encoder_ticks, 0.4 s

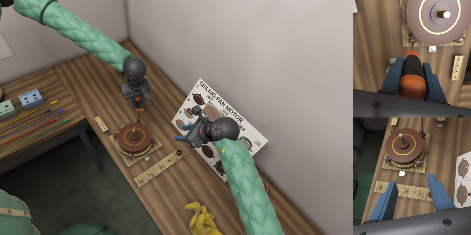R joints 69 35 -77 105 -78 65 -49, 690 49 1102, -22 62 -76, 94 35 1, 46. L joints 99 59 -119 117 -97 69 -45, 654 318 1027, 0 1 -100, -97 24 0, 29. Torso joints 844. Base. Camera 370 -218 1801, 41 40 -82, 79 -60 10
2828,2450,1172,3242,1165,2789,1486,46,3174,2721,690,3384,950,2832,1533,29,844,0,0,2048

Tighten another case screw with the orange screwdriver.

2828,2449,1172,3242,1165,2789,1486,46,3184,2719,674,3386,951,2820,960,19,843,0,0,2048
